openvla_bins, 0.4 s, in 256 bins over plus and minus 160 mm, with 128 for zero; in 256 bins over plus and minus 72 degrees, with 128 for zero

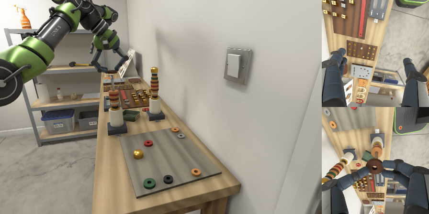R -192 -138 703, 2 87 50, -95 18 -26, 25, tips 0 -21 129, 12 22 130, -12 20 130. L -387 -374 1206, 0 93 36, -92 15 -37, 126, tips 0 75 145, 12 -74 147, -12 -74 147. Base. Camera 383, 0 -93 -36

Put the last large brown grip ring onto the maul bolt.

128 129 129 128 128 128 22 128 128 128 128 128 128 128 128 128 128 128 128 128 128 128 255 128 128 128 128 128 128 128 128 128 128 128 128
